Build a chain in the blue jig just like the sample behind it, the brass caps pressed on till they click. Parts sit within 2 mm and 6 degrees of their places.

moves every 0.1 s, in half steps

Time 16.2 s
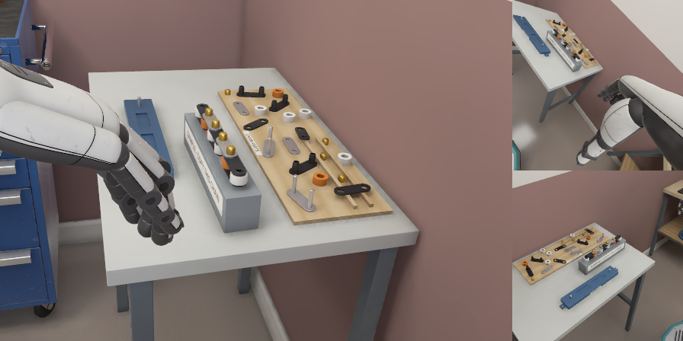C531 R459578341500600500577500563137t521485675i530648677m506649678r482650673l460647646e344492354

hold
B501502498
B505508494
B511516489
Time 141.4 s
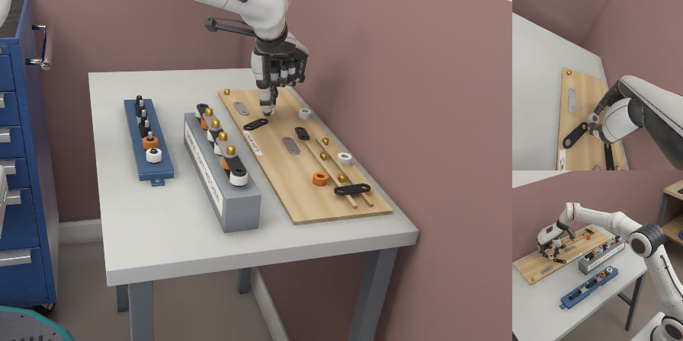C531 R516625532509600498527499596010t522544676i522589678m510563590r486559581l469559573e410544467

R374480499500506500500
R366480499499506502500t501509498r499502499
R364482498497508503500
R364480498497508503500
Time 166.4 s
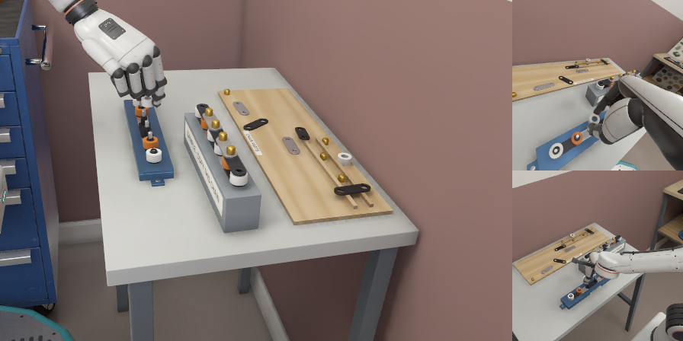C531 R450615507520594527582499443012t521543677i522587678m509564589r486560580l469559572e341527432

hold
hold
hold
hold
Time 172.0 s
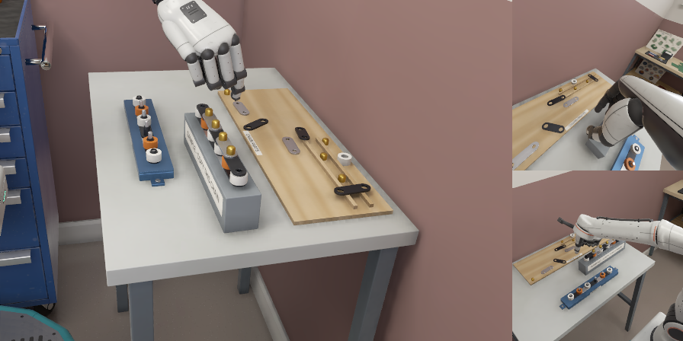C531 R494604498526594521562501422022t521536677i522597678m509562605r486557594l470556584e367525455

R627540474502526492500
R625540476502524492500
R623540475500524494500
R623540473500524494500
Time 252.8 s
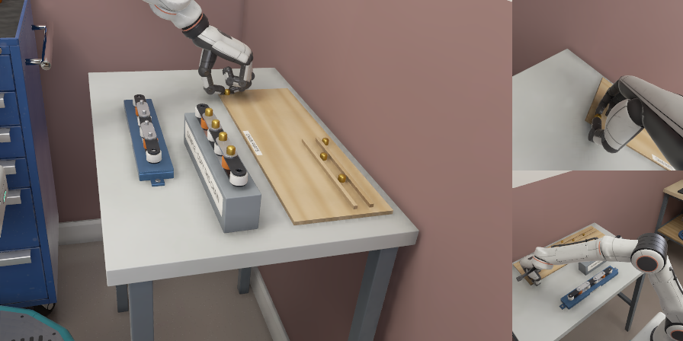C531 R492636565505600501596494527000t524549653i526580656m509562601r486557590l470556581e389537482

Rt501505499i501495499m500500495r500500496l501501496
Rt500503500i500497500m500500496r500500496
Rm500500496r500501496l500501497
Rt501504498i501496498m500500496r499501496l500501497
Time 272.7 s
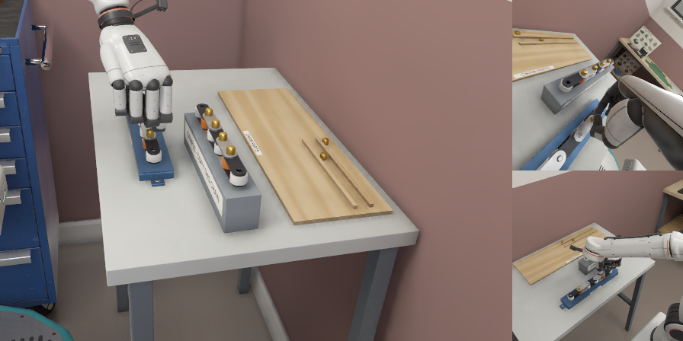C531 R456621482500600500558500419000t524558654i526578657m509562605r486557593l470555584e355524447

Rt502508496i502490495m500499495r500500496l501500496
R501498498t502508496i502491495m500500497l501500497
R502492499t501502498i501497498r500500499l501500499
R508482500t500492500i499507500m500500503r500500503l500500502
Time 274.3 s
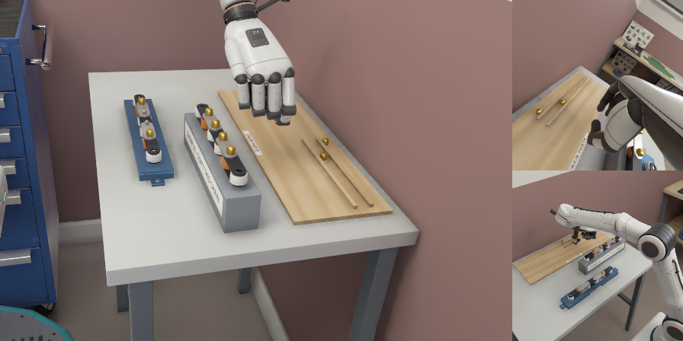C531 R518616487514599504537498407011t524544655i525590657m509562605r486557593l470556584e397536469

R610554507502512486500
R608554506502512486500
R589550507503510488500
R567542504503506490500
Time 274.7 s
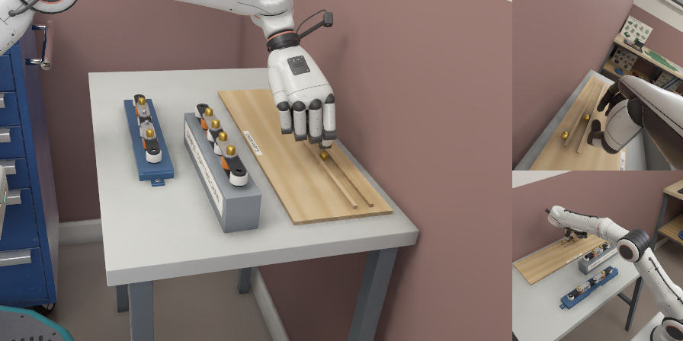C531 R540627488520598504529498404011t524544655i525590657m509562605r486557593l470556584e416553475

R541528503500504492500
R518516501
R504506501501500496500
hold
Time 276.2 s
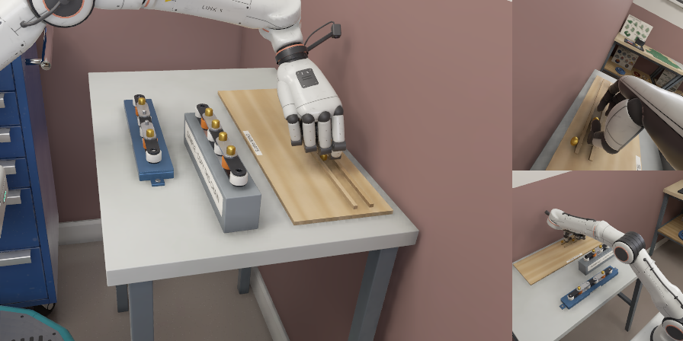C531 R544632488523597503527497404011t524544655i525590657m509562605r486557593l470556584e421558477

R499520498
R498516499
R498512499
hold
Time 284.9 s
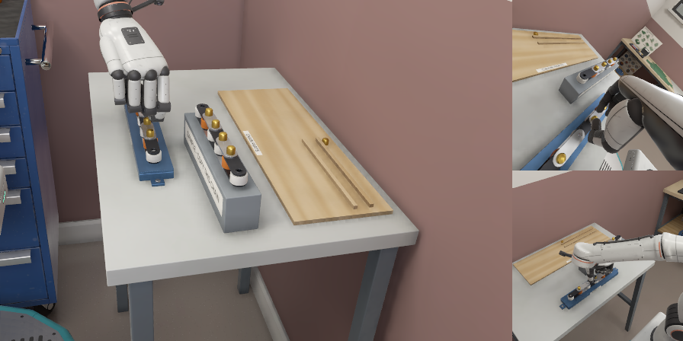C531 R453622495500600500559500419006t524547654i525587657m509562605r486558594l470556584e359524451

R501500498t500505500i501495500
R501502498
R501504498i500495500
R500510500t500503500i500495500
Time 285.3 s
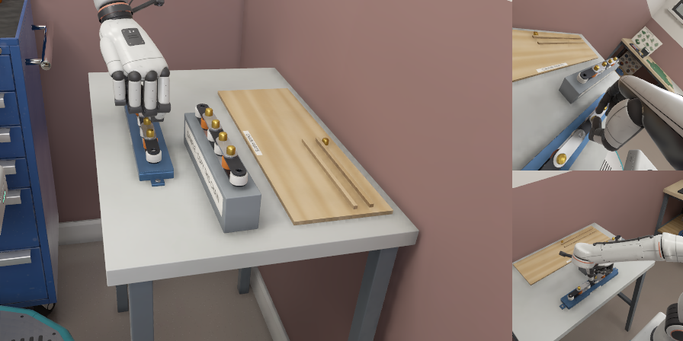C531 R453622495500600500559500419000t524552654i526582657m509562605r486558594l470556584e359524451

R498514499i500495500
R499514498t500503500i501495500
R499516498t501501499i501497498
R499518498t501503499i501496498m500500497r500500497l500500498
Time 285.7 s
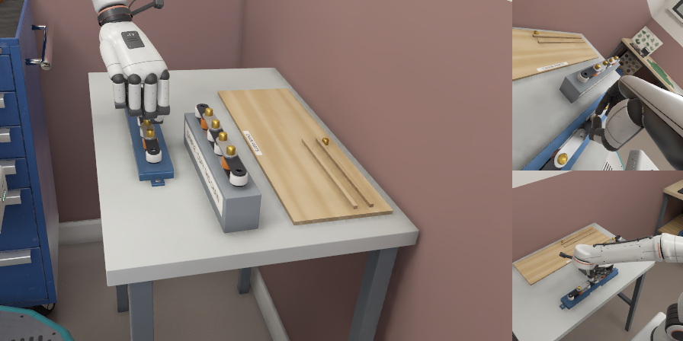C531 R453624495500600500559500419000t524552654i526579657m509562605r486558594l470556584e359524452

R501516498m500500496r500500496l500500497
R501498498t500503500m500500496r500500496l500500497
R498484499m500500497r500500497l500501497
R500482500m500500497
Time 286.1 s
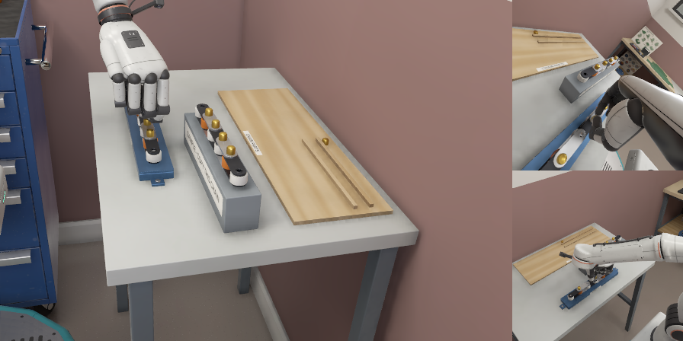C531 R453623495500600500559500419000t525553654i527577656m509562601r486558590l470556581e359524451

Rt500503499i500497499r499501498
Ri500497499m500500498r499501498l501500499
Rt500502502i500498502m499500507r500499506l501499505
Rt500503502i500499502
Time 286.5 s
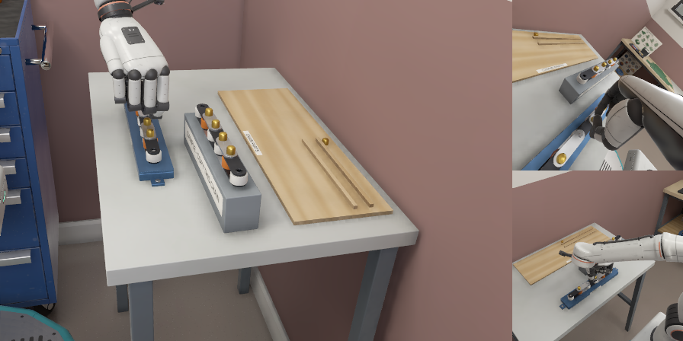C531 R453621495500600500559500419000t524556654i527575657m509561602r486557591l470556582e359524451

hold
R502496499t500503500l500500501
R506490500t500498499i499504499
R520478501501502498500t500490501i499510499
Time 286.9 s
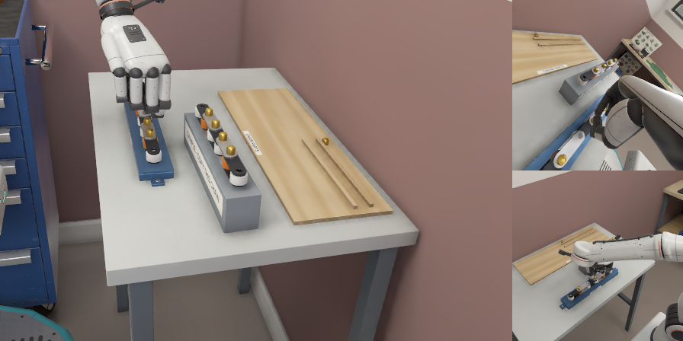C531 R453621495500600500559500419000t524557655i526576658m508562605r486557594l470555585e359524451

R547458502503506495500t500487500i498513499
R573446505504508493500
R597446510505510491500t500495499i499505500
R615462510506512487500
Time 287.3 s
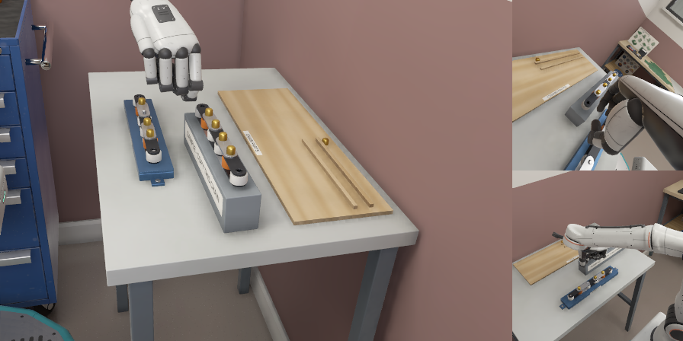C531 R472609497506600503553500415011t524544655i525589657m508562606r486557594l470555585e366525456

R625488511506514485500
R627512512506514485500
R629530512507514483500
R627540513507512483500
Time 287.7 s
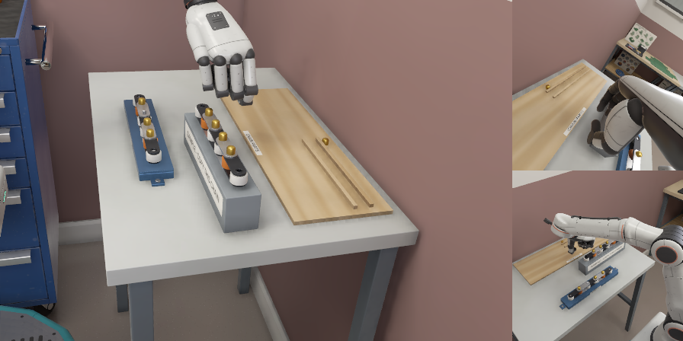C531 R500612500515599506543499410011t524544655i525589657m508562606r486557594l470555585e384530467

R627546513507512483500
R629546514505514481500
R627546513505514481500
R623544512505512483500
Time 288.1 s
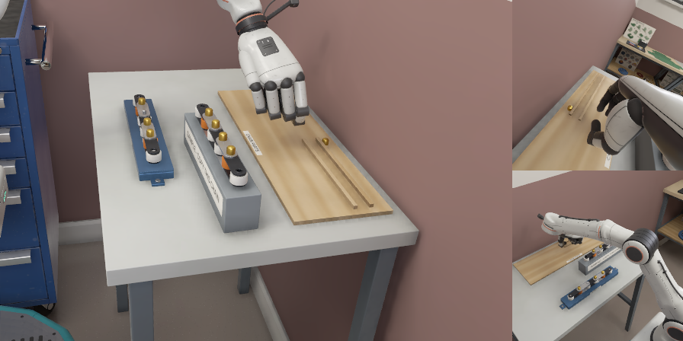C531 R529622504526596507533498406011t524544655i525589657m508562606r486557594l470555585e405544477

R611542511505510483500
R589536509504508485500
R558524507503506488500
R530514504
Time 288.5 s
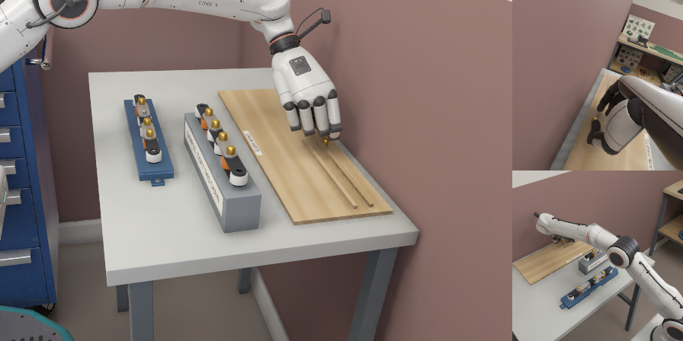C531 R546629506533594507528498404011t524544655i525589657m508562606r486557594l470555585e420561483

R510504501
R502498499501500496500
hold
R498498499
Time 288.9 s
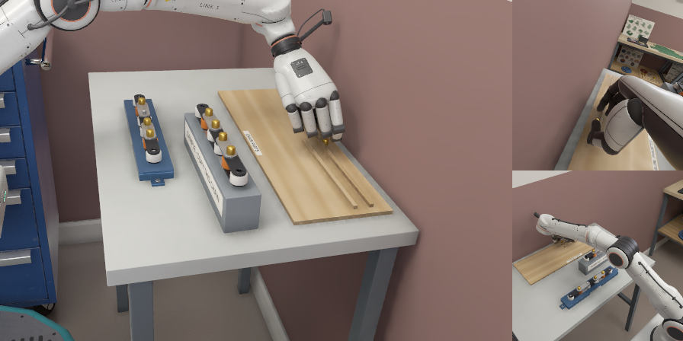C531 R547630506534594507527497404011t524544655i525589657m508562606r486557594l470555585e421562483

R498500499
R499506498
R499512498498500499500
R499518498
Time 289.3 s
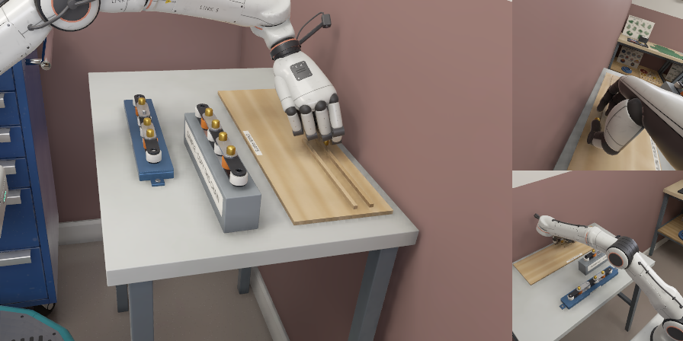C531 R547632505535594507527497404011t524544655i525589657m508562606r486557594l470555585e421562483

R499520498
R499516498
R499508498
R498502499
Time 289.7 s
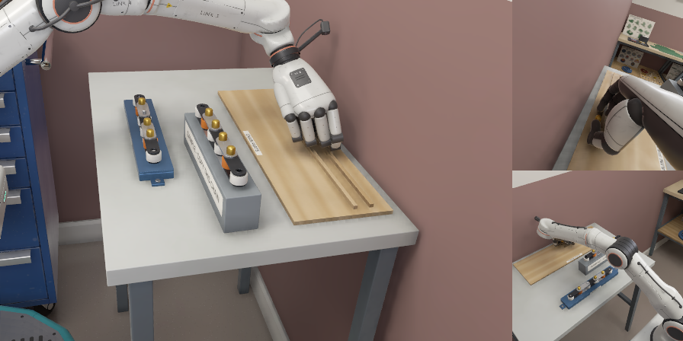C531 R547635505535594506527497404011t524544655i525589657m508562606r486557594l470555585e421563484

hold
hold
R499498498
hold
hold
R497496497
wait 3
R499500498
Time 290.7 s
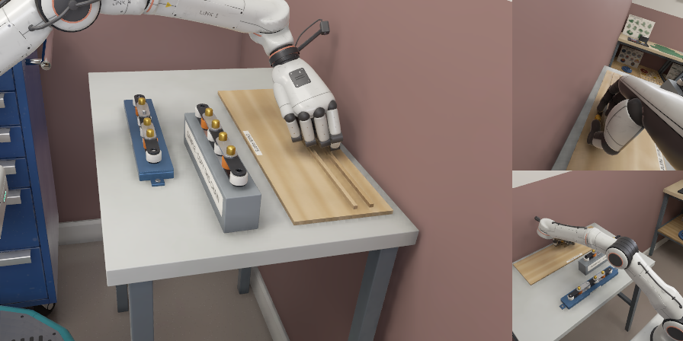C531 R547635505535594507527497404011t524544655i525589657m508562606r486557594l470555585e421562484

hold
R499500498
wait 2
Rt500508500i501495500
hold
Ri501495500
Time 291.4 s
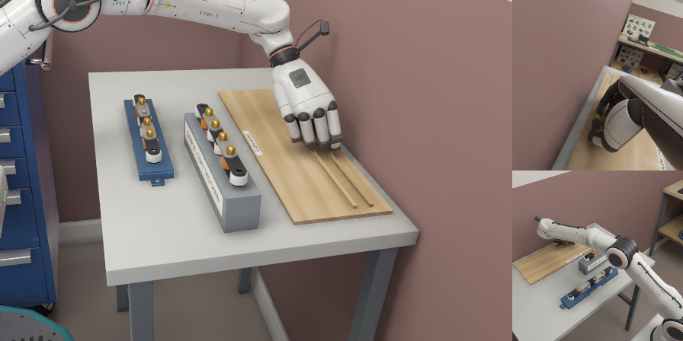C531 R547635505535594507527497404004t525549655i526586657m508562605r486557594l470555585e421562484

Ri500495500
Ri500495500
Rt500498499i500498499
Rt500502498i501497497m500500497r500501497l500500498
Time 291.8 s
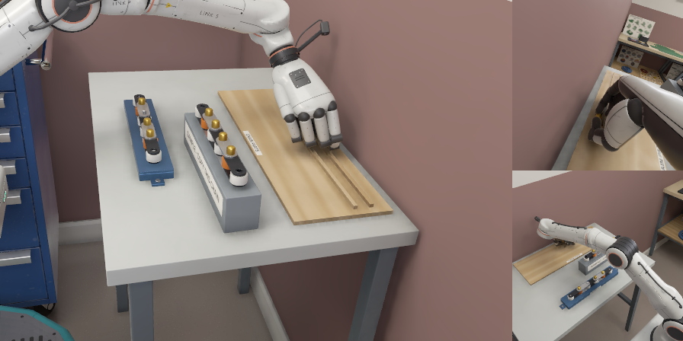C531 R547635505535594506527497404001t525550655i526583658m508562605r486557594l470555585e421562484

Rt500503498i501496497m501500495r500500496l501501496
Rt500502499i500498499r500500496
Rt500503499i500497500m500500495r500500496l501501496
Rm500500496r500500496l501501497
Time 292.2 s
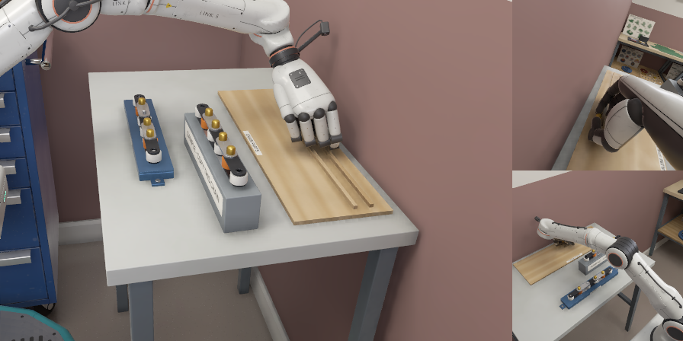C531 R547635505535594506527497404000t525550654i526582656m509562600r486557589l470557580e421562484

Rt499504499i500497499m500500496r500500496l500501497
Rm500500496r500501496l500501497
R499494498t500504499m500500496r500501496l500501497
R499488498i501496499m500500496r499501497l500501497
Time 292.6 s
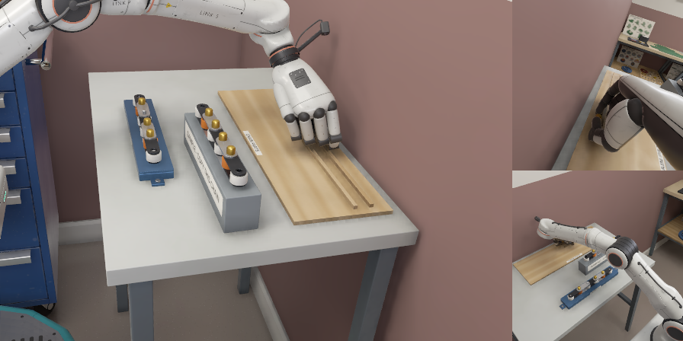C531 R547635505535594506527497404000t525550654i526581657m509562594r486558584l470558576e421562484

R492476498
R480460499500498500500t500504498m500502498r499502498l500501498
R456448501500494500500
R430446500500490500500t500505498i500495498m500501499
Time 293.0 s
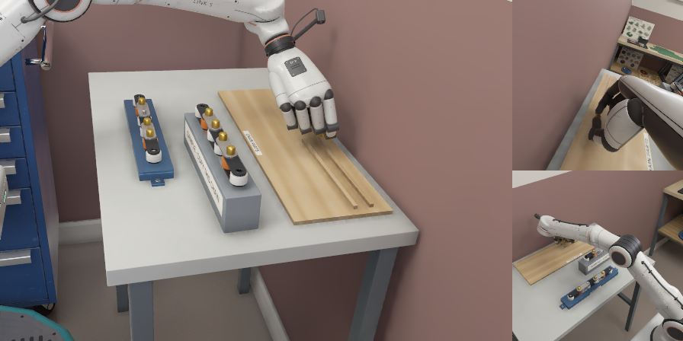C531 R543628505535594507529496404000t525551654i526581657m509564591r485560581l469559573e416556482

R405448499500486500500t501506498i501494497m500500499r500501499
R392454500499484502500t501507497
R384458502499482502500t501508497i501492496m500500499r500501499
R382460499499482502500t501509496i501491495r500501499l500500499
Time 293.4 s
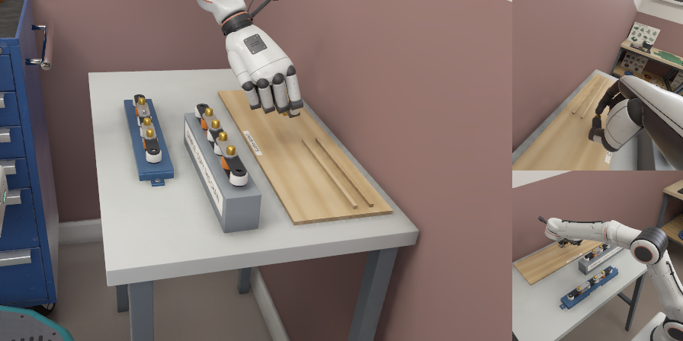C531 R523619506534593511539496408000t525551654i526581657m509564590r486560580l469559573e395537474

R378460500499482502500t501510496
R376462500499482502500i502491495
R378468500499482504500
R375476502501482504500
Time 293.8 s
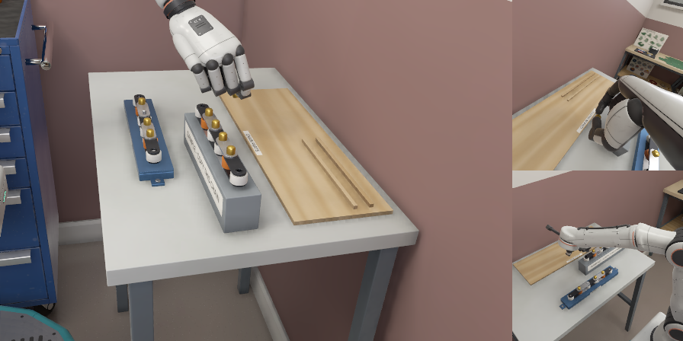C531 R493610507533593516553495416000t525551655i526581657m509564589r486561580l468559572e372526461

R377490502501480504500
R375506502499480502500
R378522500499482502500
R388536501499482504500
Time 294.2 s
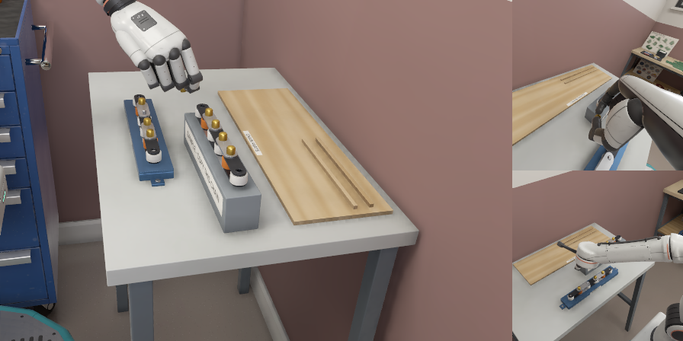C531 R470610507532593520564495423000t525551655i526581657m509564589r486561580l468559572e353524446

R404542501501484504500
R429542502501488504500
R456534501
R479524501499496504500
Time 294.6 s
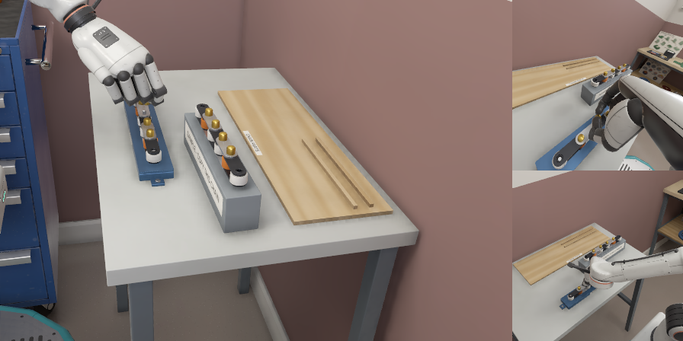C531 R450620508529593523571495430000t524551655i526581657m509564589r486561580l468559572e347525437

R496510499
R502502501t501508497i501492496
Rt501505498i501495497m500501499r500501499
Rt501504498
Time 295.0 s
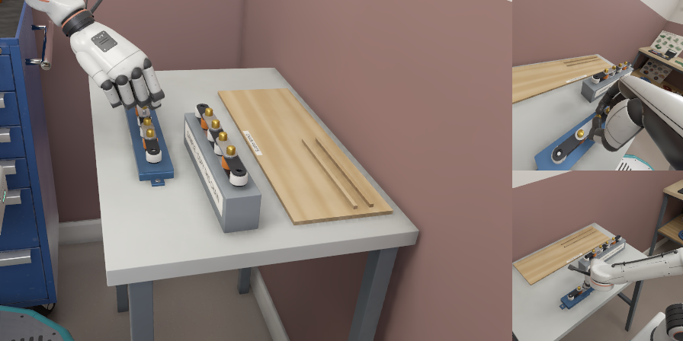C531 R450622508528593523572496431000t525551655i526581657m509564589r486561580l468559572e348525437

Rm500500501r499500500l501500501
Ri500496498
hold
hold
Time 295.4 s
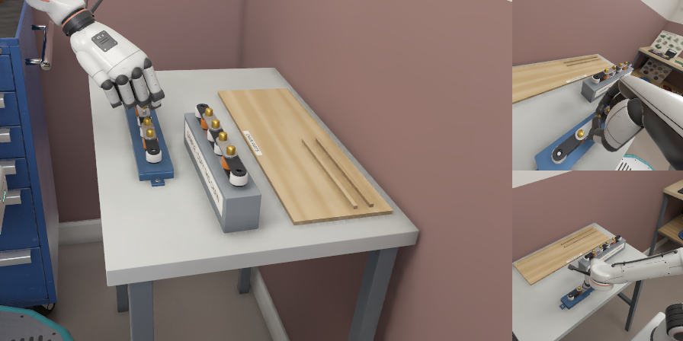C531 R450622508528593523572496431000t525551655i526581657m509564590r485561580l469559573e348525437

hold
R502500499499500502500
R501502498498500506500
R501504498498500508500
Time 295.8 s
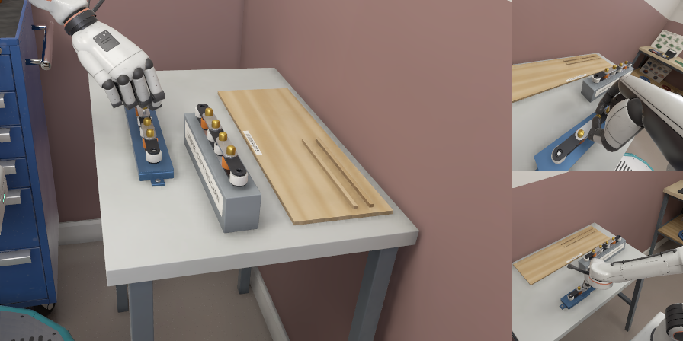C531 R450622508525594522572497431000t525551655i526581657m509564590r485561580l469559573e348525438

R501508498
R500510500
R498510499
R499510498t500505498i501495498
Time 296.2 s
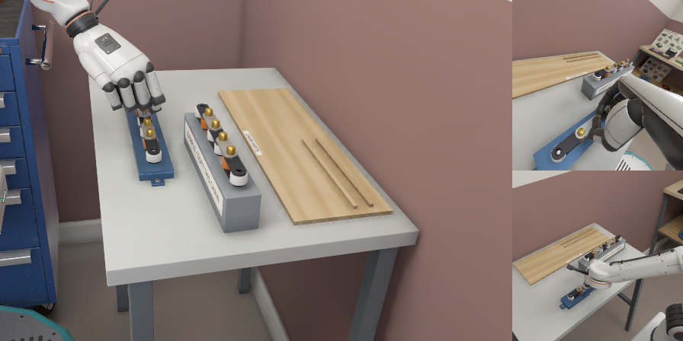C531 R450624508524595522572498431000t525551655i526581657m509564590r485561580l469559573e349525439

R501510498t500506497i501494497
R501508498t501505498i501496498
hold
Ri501495497
